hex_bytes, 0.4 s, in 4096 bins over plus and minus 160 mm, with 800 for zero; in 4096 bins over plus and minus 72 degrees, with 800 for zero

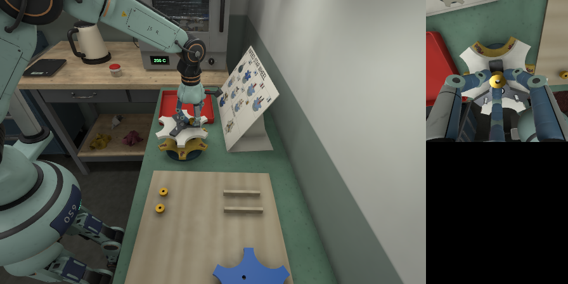R -60 486 618, 0 100 -1, -57 -1 -82, 24, tips 0 -19 147, 18 10 147, -18 10 147. Base. Camera 631, 2 70 72, 100 -3 0

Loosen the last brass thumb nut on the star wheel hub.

8018068038008026B9F508008ED78F6E875F75091B76074F800800800
